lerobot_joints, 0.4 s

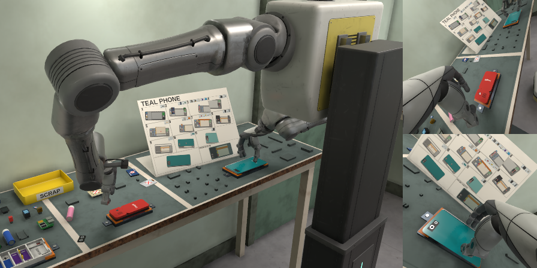R joints 13 46 -74 124 -13 -79 87, 399 -169 50, -1 0 -100, 100 -5 -1, 49, tips 13 18 134, 25 83 135, 7 83 136, -11 43 72. L joints 7 89 -64 107 -22 5 80, 396 444 96, -1 0 -100, -77 64 1, 20, tips 15 -25 122, 17 -76 124, 7 -47 80, -11 -43 71. Torso joints 899. Base. Camera -518 901 697, 69 -62 -37, -66 -75 2
{"right_j1.pos": 12.6, "right_j2.pos": 45.8, "right_j3.pos": -73.9, "right_j4.pos": 124.1, "right_j5.pos": -13.4, "right_j6.pos": -78.6, "right_j7.pos": 87.2, "right_grip.pos": 47, "right_thumb_x.pos": 13.3, "right_thumb_y.pos": 18.5, "right_thumb_z.pos": 133.8, "right_index_x.pos": 25.1, "right_index_y.pos": 83.2, "right_index_z.pos": 135.4, "right_middle_x.pos": 6.8, "right_middle_y.pos": 83.2, "right_middle_z.pos": 135.6, "right_ring_x.pos": -10.6, "right_ring_y.pos": 43.4, "right_ring_z.pos": 71.7, "left_j1.pos": 6.8, "left_j2.pos": 89.4, "left_j3.pos": -64.1, "left_j4.pos": 106.5, "left_j5.pos": -21.6, "left_j6.pos": 5.0, "left_j7.pos": 80.3, "left_grip.pos": 20, "left_thumb_x.pos": 15.5, "left_thumb_y.pos": -24.9, "left_thumb_z.pos": 121.8, "left_index_x.pos": 17.5, "left_index_y.pos": -76.1, "left_index_z.pos": 123.5, "left_middle_x.pos": 6.6, "left_middle_y.pos": -46.8, "left_middle_z.pos": 80.3, "left_ring_x.pos": -11.0, "left_ring_y.pos": -43.4, "left_ring_z.pos": 71.4, "t1.pos": 899.2, "forward.pos": 0.0, "left.pos": 0.0, "turn_left.pos": 0.0}

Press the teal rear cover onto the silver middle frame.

{"right_j1.pos": 12.3, "right_j2.pos": 42.9, "right_j3.pos": -75.6, "right_j4.pos": 121.1, "right_j5.pos": -17.0, "right_j6.pos": -78.8, "right_j7.pos": 89.0, "right_grip.pos": 61, "right_thumb_x.pos": 11.9, "right_thumb_y.pos": 10.9, "right_thumb_z.pos": 134.2, "right_index_x.pos": 25.1, "right_index_y.pos": 89.4, "right_index_z.pos": 135.4, "right_middle_x.pos": 6.8, "right_middle_y.pos": 91.2, "right_middle_z.pos": 135.6, "right_ring_x.pos": -10.6, "right_ring_y.pos": 43.4, "right_ring_z.pos": 71.8, "left_j1.pos": 6.8, "left_j2.pos": 89.3, "left_j3.pos": -64.1, "left_j4.pos": 106.4, "left_j5.pos": -21.6, "left_j6.pos": 4.9, "left_j7.pos": 80.3, "left_grip.pos": 20, "left_thumb_x.pos": 15.7, "left_thumb_y.pos": -24.9, "left_thumb_z.pos": 121.8, "left_index_x.pos": 17.5, "left_index_y.pos": -76.2, "left_index_z.pos": 123.5, "left_middle_x.pos": 6.8, "left_middle_y.pos": -46.8, "left_middle_z.pos": 79.9, "left_ring_x.pos": -11.0, "left_ring_y.pos": -43.5, "left_ring_z.pos": 72.0, "t1.pos": 899.7, "forward.pos": 0.1, "left.pos": 0.0, "turn_left.pos": 0.0}
